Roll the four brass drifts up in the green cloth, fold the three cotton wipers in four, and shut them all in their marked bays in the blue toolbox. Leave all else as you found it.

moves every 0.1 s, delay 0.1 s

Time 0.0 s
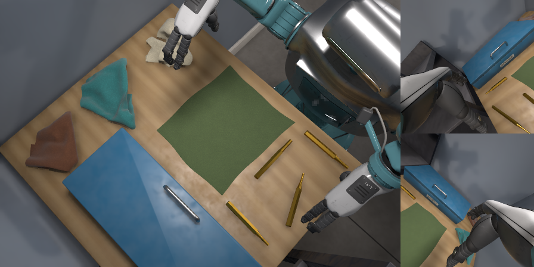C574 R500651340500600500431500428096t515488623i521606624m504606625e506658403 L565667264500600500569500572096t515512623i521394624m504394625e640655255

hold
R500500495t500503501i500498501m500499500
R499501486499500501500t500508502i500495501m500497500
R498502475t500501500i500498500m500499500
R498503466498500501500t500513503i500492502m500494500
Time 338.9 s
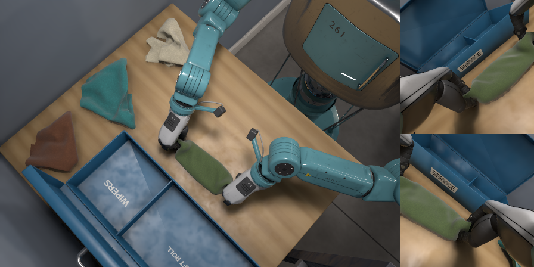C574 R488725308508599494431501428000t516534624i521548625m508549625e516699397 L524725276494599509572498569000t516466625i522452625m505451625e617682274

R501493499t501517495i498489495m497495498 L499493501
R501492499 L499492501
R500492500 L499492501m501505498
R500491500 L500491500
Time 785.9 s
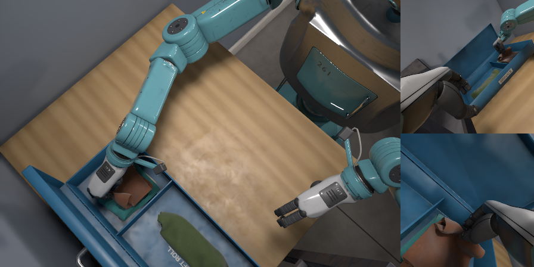C574 R445715273487598488427482434000t514536625i521550626m504550626e494682363 L551681261471595489579531553041t515481624i521425626m504425625e633682241

R499504499
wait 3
Rt503519494i499490496m501494497
Rt502512496i499496498m500499498
Rt502504498i499503499m500504499
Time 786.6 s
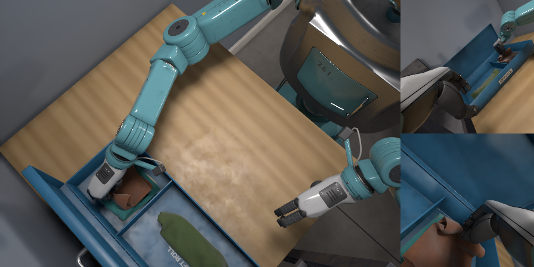C574 R445716273488599488427483434000t514536625i522551626m504550626e495683362 L551681261471595489579531553041t515481624i521425626m504425625e633682241

Rt501501499i499505500m500505499
Ri500505499m500505499
Rt501500500
Rt501495500i500506499m500505500
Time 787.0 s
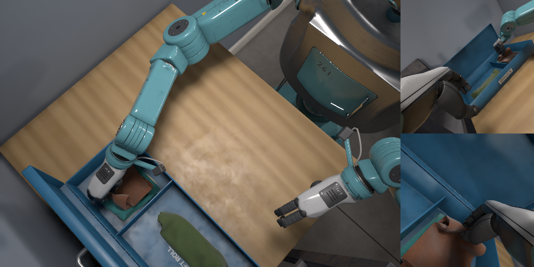C574 R445716273488599488427483434004t515538624i521556625m504556625e495683362 L551681261471595489579531553041t515481624i521425626m504425625e633682241

R500500499501500500500i500504500
R500499499t500494500i500505500m500505500
Rt500494500i500505501m500506500
R500499500t500495500i500505500
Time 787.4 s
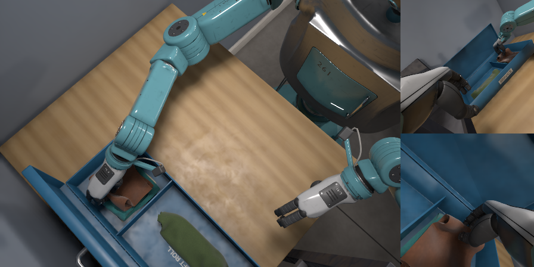C574 R445716272488599489427484434014t515532624i521561625m504561625e495682362 L551681261471595489579531553041t515481624i521425626m504425625e633682241

R500498500t500495500i500505500m500505500e497498502
R500497500500500501500t500496500i500504500e497497502
R499497500
R500494500499500501500m500501500
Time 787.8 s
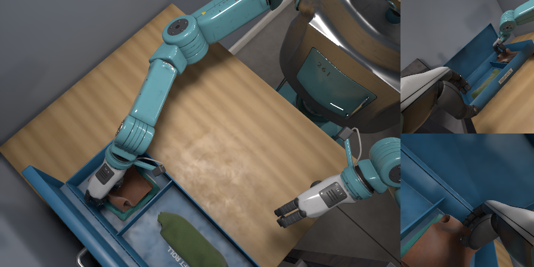C574 R445715272487599489427483434025t515527624i521567625m504567625e494681362 L551681261471595489579531553041t515481624i521425626m504425625e633682241

R501492500
R500491500499500501500m500501500
R500489500498500501500
R501488501498500502500t500499500
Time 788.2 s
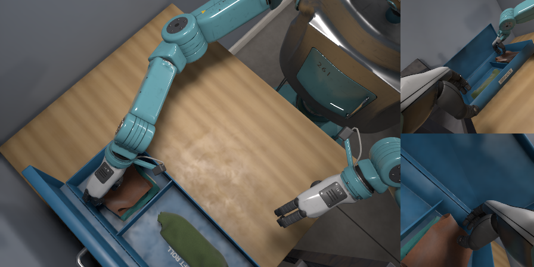C574 R445712272485598488427481434027t515526624i521568625m504568625e493681363 L551681261471595489579531553041t515481624i521425626m504425625e633683241

R501488501499500502500
R501488501499500502500i500501500m500501500
R502487502498500502500t500499500
R504486505497500503500t500498500i500502500m500502500
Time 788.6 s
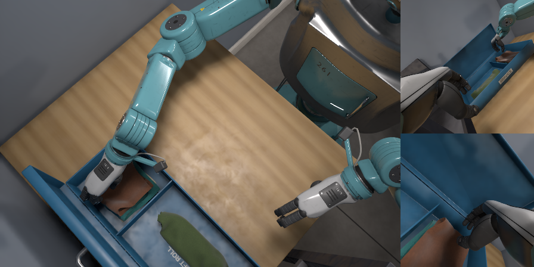C574 R445706273483597485428477435028t515525624i521568625m504568625e492680365 L551681261471595489579531553041t515481624i521425626m504425625e633683241

R506485507496500504500
R507484509496499505500t500498500i500502500m500502500
R508483510496499505500
R508483510495500505500t500498500i500502500m500502500
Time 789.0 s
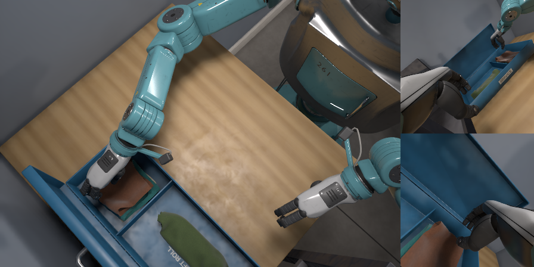C574 R448699276476595480430469436032t515523624i521570625m504570625e490681372 L551681261471595489579531553041t515481624i521425626m504425625e633683241

R508484510495500504500
R508486510496499504500
R508488509497499504500i500501500
R506490507497499503500
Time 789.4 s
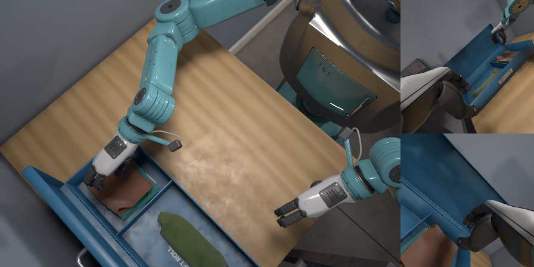C574 R451693280470592473433460438035t515522624i521572625m504572625e488682378 L551681261471595489579531553041t515481624i521425626m504425625e633683241

R504493505498500502500e497497508
R502496503499500501500
hold
hold
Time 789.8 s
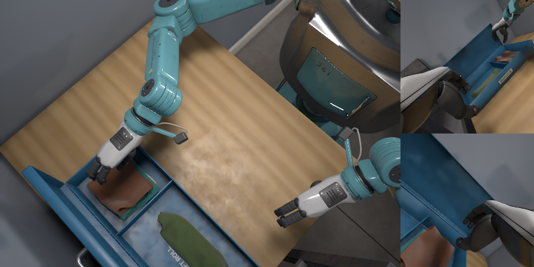C574 R453690281468590471434456439035t515522624i521572625m504572625e487681380 L551681261471595489579531553041t515481624i521425626m504425625e633683241

hold
R501502497501500499500t501502500i500499500
R502504494502500498500t501506499i500496500m500498500
R503506490503499497500t500505500m500496500
R504507488503499497500i500496500m500496500
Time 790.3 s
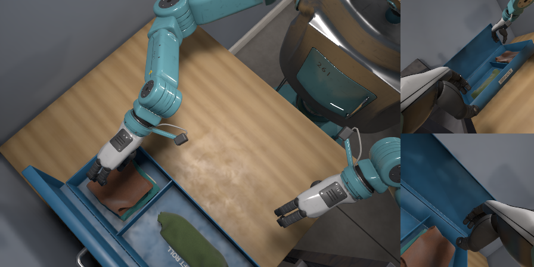C574 R453691280470591472433459438031t515525624i521570625m504571625e488681377 L551681261471595489579531553041t515481624i521425626m504425625e633683241

R503509487503500497500t500502500i500495500m500496500
R503510487503500496500t500503500m500496500
R502510488503499496500t500503500i500495500m500496500
R502510489503499497500i500495500m500496500
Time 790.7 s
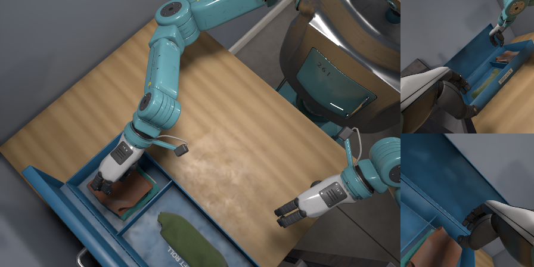C574 R455695275475594476432466435022t515528624i521565625m504566625e490681371 L551681261471595489579531553041t515481624i521425626m504425625e633683241

R501511489503500497500t500503500i500495500m500496500
R501512489503500497500t500503500i500495500m500496500
R500513490502500497500t500503500m500495500
R499513490502500498500t500503500i500497500m500495500
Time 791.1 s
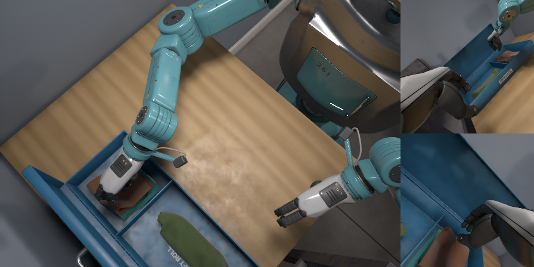C574 R455700270480596480431472434014t515532624i521559625m504561625e492680365 L551681261471595489579531553041t515481624i521425626m504425625e633683241

R498513491502500498500t500503500
R498512492502500498500t500504500
R498512494t500502500i500498500
R498511495501500499500t500506498i500495498m500498499
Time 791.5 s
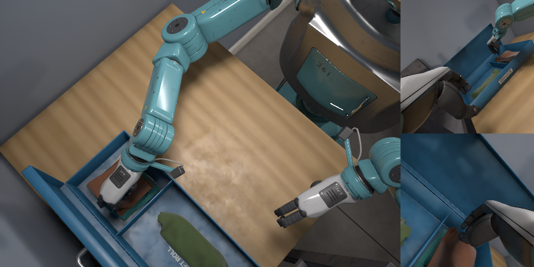C574 R455706267483597483430476433007t515535624i521557625m504557625e494681361 L551681261471595489579531553041t515481624i521425626m504425625e633683241

R498509496501500499500t499500500i500499500m501500500
R499505497t500505499i500497499m500498500
R499503499t501508498i499496499m500497499
Rt500499501i500502501m500501501
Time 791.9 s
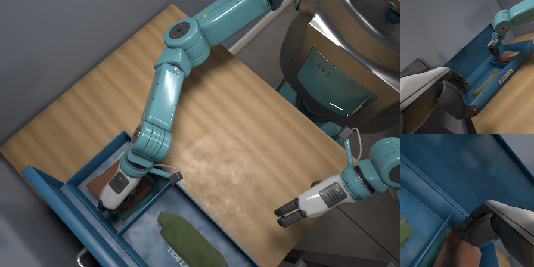C574 R454709265484597484430477433002t515538623i521554625m504556625e495681359 L551681261471595489579531553041t515481624i521425626m504425625e633683241

Ri500504501
hold
Rm500501500
R500501499
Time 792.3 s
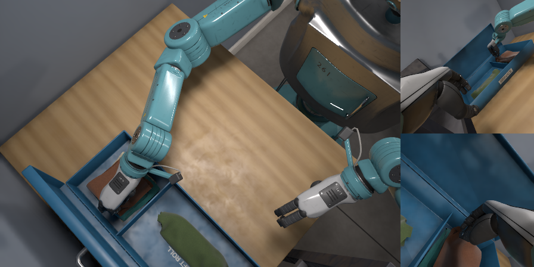C574 R454709265484597484430477433005t515537624i521557625m504557626e495681359 L551681261471595489579531553041t515481624i521425626m504425625e633683241

R500503498501499499500
R499505498
R499505498
R499505499
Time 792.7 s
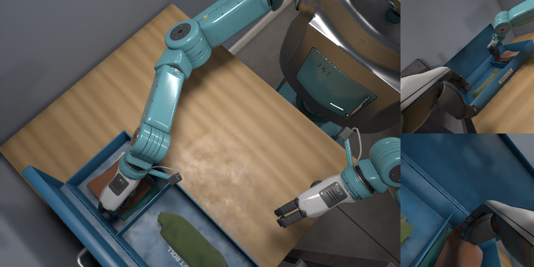C574 R454710264485598485430479432005t515537624i521557625m504557625e496681358 L551681261471595489579531553041t515481624i521425626m504425625e633683241

R499505499
R499506499
R499506499
R499506499501500499500
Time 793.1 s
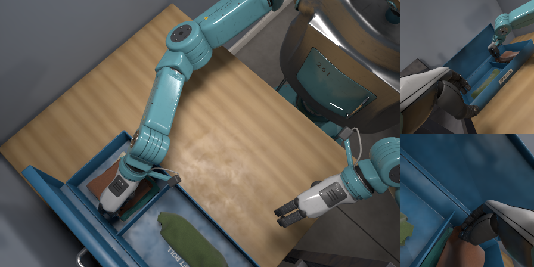C574 R453713264485598485430479432005t515537624i521557625m504557625e497682358 L551681261471595489579531553041t515481624i521425626m504425625e633683241

R499506499
R500505499
R500505499
R500506499
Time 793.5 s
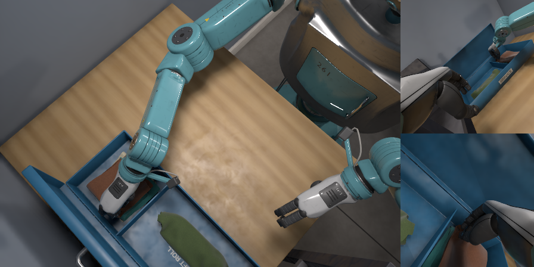C574 R453715264485598486430480432005t515537624i521557625m504557625e497682357 L551681261471595489579531553041t515481624i521425626m504425625e633683241

R500506499
R500506499
R499505500
R499505500
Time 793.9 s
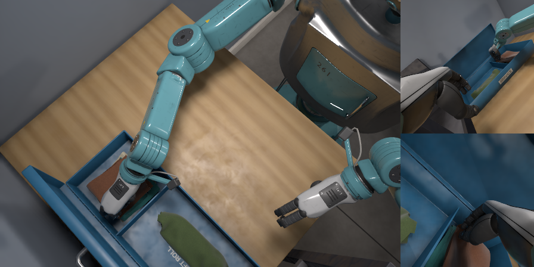C574 R453718263486598486430480432005t515537624i521557625m504557625e498683356 L551681261471595489579531553041t515481624i521425626m504425625e633683241

R499505500
R500506500
R500506500
R499506500
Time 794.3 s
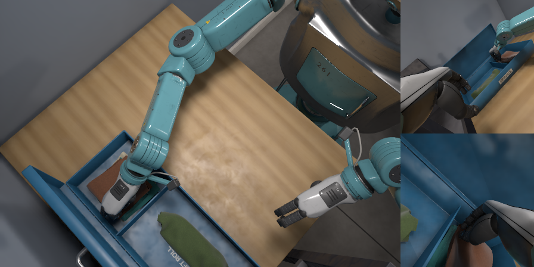C574 R453720263486598486430480432005t515537624i521557625m504557625e498684356 L551681261471595489579531553041t515481624i521425626m504425625e633683241

R499506500
R500506500
R500506500
R500504500
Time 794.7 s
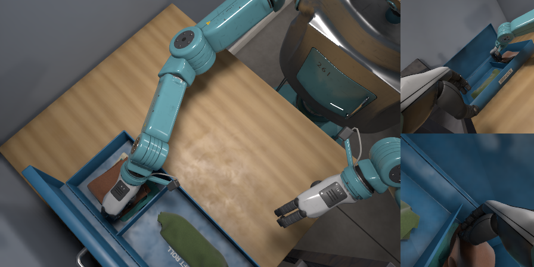C574 R453722263485598486430480432005t515537624i521557625m504557625e499685356 L551681261471595489579531553041t515481624i521425626m504425625e633683241

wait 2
R500501500
R500499500
R500496500t500498500
R500494500500501500500
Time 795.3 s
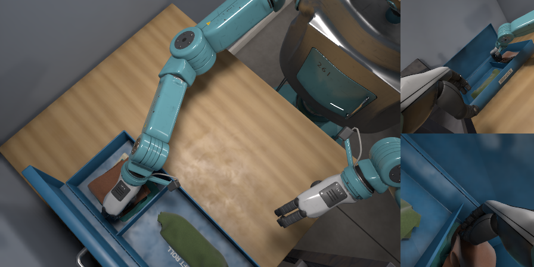C574 R453722263485598486430480432005t515537624i521557625m504557625e498685356 L551681261471595489579531553041t515481624i521425626m504425625e633683241

R500492500
R500491500t501500500
R500490500499500501500t500501500
R500488501t500500501i500501500m500501500e495494504
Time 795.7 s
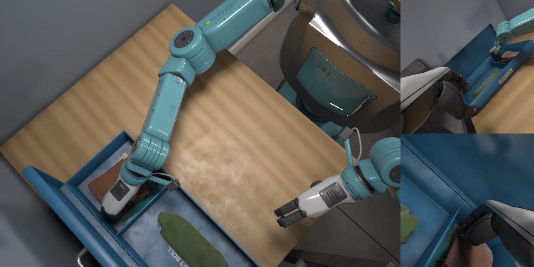C574 R453719263485598486429479432006t515536624i521557625m504557625e498684356 L551681261471595489579531553041t515481624i521425626m504425625e633683241

R500486502499500501500t500499500
R501484502499500501500i500501500m500501500
R501483502498500502500i500501500m500501500
R501482503498500502500t500499500i500502500m500502500
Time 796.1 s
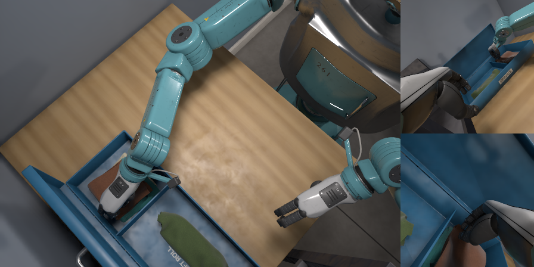C574 R453713264483597484430477433008t515535624i521558625m504558625e496682359 L551681261471595489579531553041t515481624i521425626m504425625e632683241

R502483504498500502500t500499500
R502483504498500502500t500497500i500503500m500503500
R501483506497500503500
R501483507497500503500t500497500i500502500m500502500
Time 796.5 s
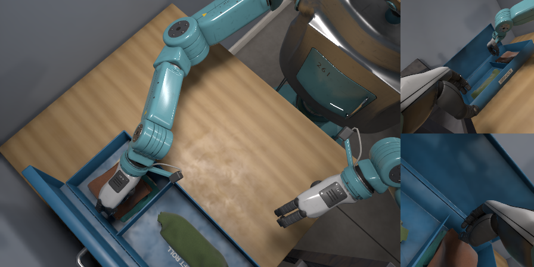C574 R453705265480596481431472434012t515534624i521560625m504560625e494681362 L551681261471595489579531553041t515481624i521425626m504425625e632683241

R501483511496500504500t500496500i500504500m500504500
R502482513496500504500t500497500i500503500m500503500
R502482515495500505500t500494500i500506500m500506500
R502482516495500505500t500498500i500502500m500502500
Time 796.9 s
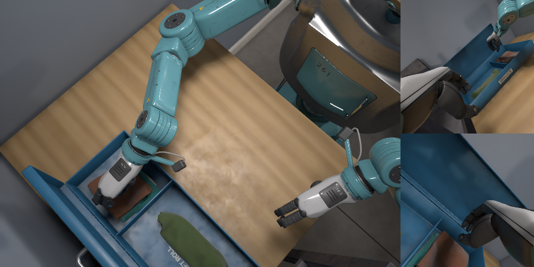C574 R454697270474593475433464436019t515530624i521564625m504564625e491682369 L551681261471595489579531553041t515481624i521425626m504425625e632683241

R502484516495500505500t500493500i500507500m500507500
R501484516496500505500t500498500i500502500m500502500
R501486514496500504500t500493500i500507500m500507500e494497518
R501488512497500503500t500498500i500502500m500502500
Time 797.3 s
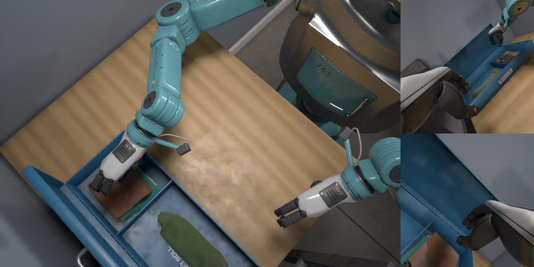C574 R454690277467589469436454438030t515525624i521569625m504569625e488682377 L551681261471595489579531553041t515481624i521425626m504425625e632683241

R501492508497500502500t500494500i500505500m500505500
R501496505498500502500
R500498503i500503500m500503500
hold
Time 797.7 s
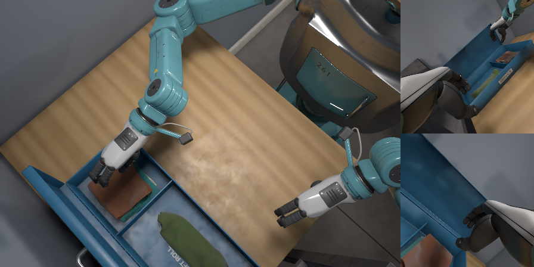C574 R455687280464587465437450440040t515520624i521574625m504574625e487682381 L551681261471595489579531553041t515481624i521425626m504425625e633683241

hold
hold
R499496499499499501500t501499500i500501500m500501500
R498491498t501498500i500502500m500502500
R496486497498499502500
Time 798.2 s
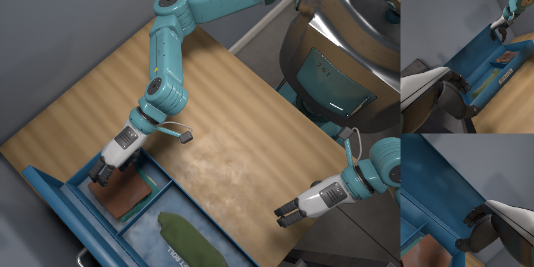C574 R454686280463586464438449440042t515518624i521575625m504576625e487681381 L551681261471595489579531553041t515481624i521425626m504425625e632683241

R496483496497499503500t500497500i500502500m500502500
R494482496496499504500i500502500m500502500
R493481495496499504500t500497500i500502500m500502500
R493482494497499503500i500502500m500502500
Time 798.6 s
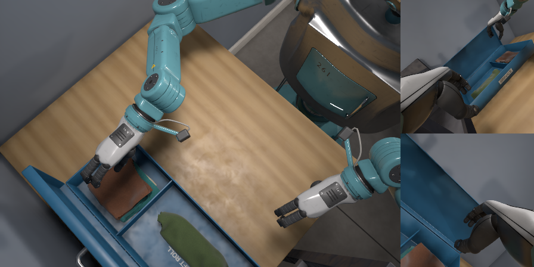C574 R452678278460583460442444442047t515516624i521578625m504578625e487679379 L551681261471595489579531553041t515481624i521425626m504425625e632683241

R493482493497499503500t500498500i500502500m500502500
R492483493497499503500i500502500
R491483492496499504500t500498500i500502500m500502500
R491485491496499504500
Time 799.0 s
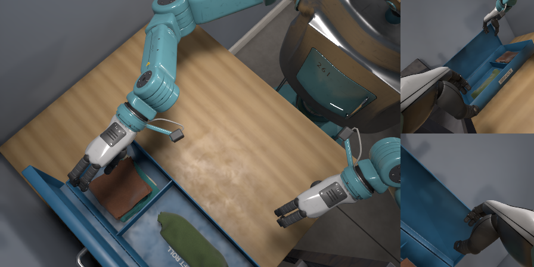C574 R448670275457579456445439443051t515514624i521580625m504580625e487677376 L551681261471595489579531553041t515481624i521425626m504425625e632683241

R491485491497500503500t500498500i500502500m500502500
R491485490497500503500
R490486489497500503500t500498500
R489487489497500503500i500501500m500501500
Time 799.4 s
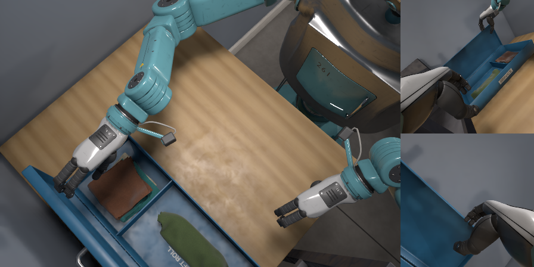C574 R444664270454575452448433446055t515512624i521582625m504582625e488674372 L551681261471595489579531553041t515481624i521425626m504425625e632683241

R489487489497500503500
R488491488
R487494486498500501500
R488499486
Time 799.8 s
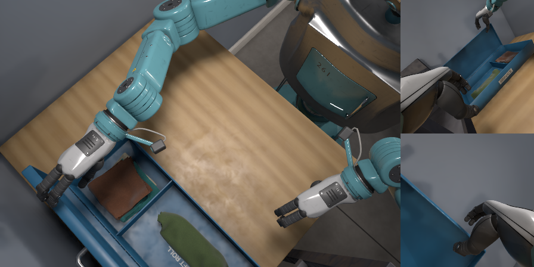C574 R439659265452572450450430448057t515511624i521582625m504583625e490671366 L551681261471595489579531553041t515481624i521425626m504425625e632683241

R490502489
R492503492e503494493
R495503494
R497502498
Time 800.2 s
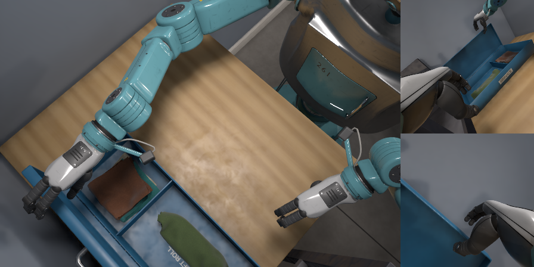C574 R435660261451571449450430449057t515511624i521582625m504583625e491669362 L551681261471595489579531553041t515481624i521425626m504425625e632683241

hold
hold
R500500500
hold
R500502500500500501500
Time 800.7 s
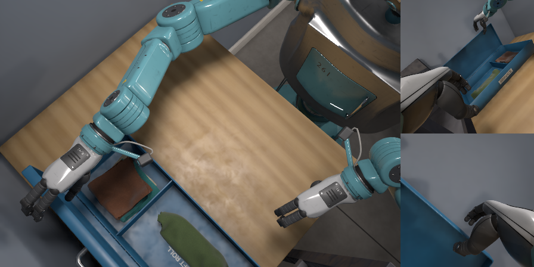C574 R435660260451571449451430449057t515511624i521582625m504583625e491669362 L551681261471595489579531553041t515481624i521425626m504425625e632683241

R499504500
R499506500
R500506500
R500506500
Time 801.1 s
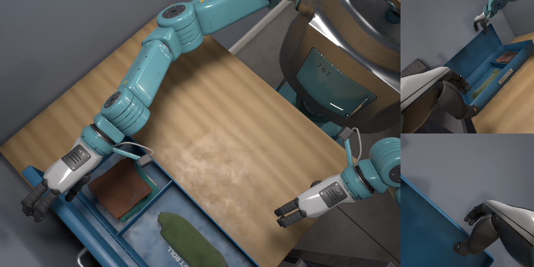C574 R434662260451571449451429449057t515511624i521582625m504583625e491671363 L551681261471595489579531553041t515481624i521425626m504425625e632683241

R499506499
R499506499
R500506499
R500505500
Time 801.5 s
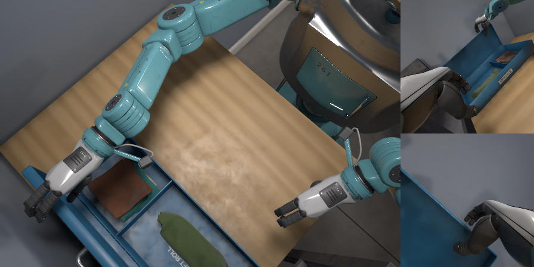C574 R434665260451571449451429449057t515511624i521582625m504583625e492672363 L551681261471595489579531553041t515481624i521425626m504425625e632683241

R500505500
R500506500
R499506500
R499506500
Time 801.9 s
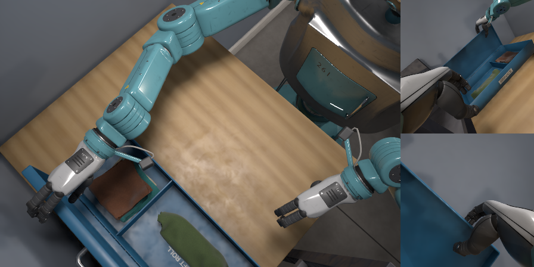C574 R434667260451571449451429449057t515511624i521582625m504583625e492673363 L551681261471595489579531553041t515481624i521425626m504425625e632683241

hold
hold
hold
Rt500505500i500495500m500495500
Rt501507500i500496500m500498500
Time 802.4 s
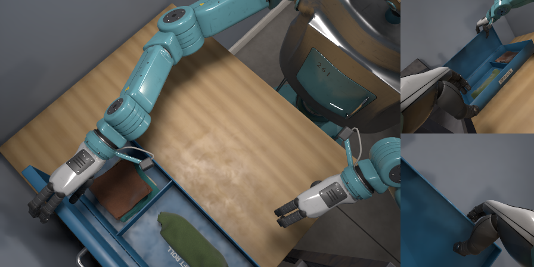C574 R434668260451571449451429449057t515511624i521582625m504583625e492674363 L551681261471595489579531553041t515481624i521425626m504425625e632683241

R500499499t500502500i500498500m500498500
Rt500504500i500495500m500495500
R500500499t500504500i500495500
Rt500504500m500495500
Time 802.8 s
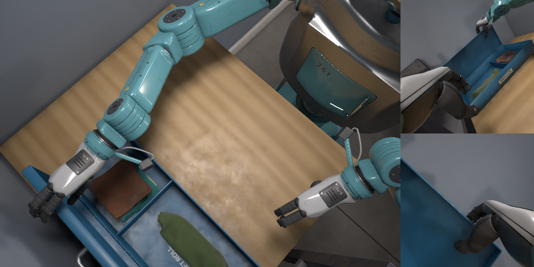C574 R434668260451571449451429449047t515516624i521577625m504578625e492674363 L551681261471595489579531553041t515481624i521425626m504425625e632683241

Rt500504500i500497500m500496500
Rt500506499i500496499
Rt501515497i499489498m500494499
Rt500501500i500499500m500499500
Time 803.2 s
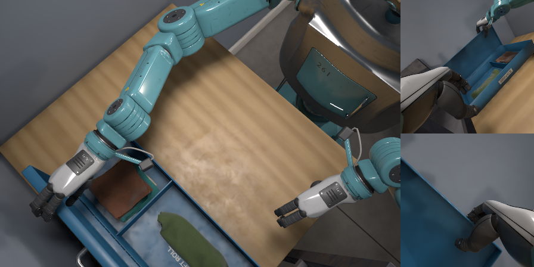C574 R434668260451570449451429449036t515522624i521572625m504573625e492674363 L551681261471595489579531553041t515481624i521425626m504425625e632683241

Rt500505499i500496500m500497499
Rt499496501i500502501m500499500
R499499499t500503500i500498500
Rt501512497i500492498m500495499
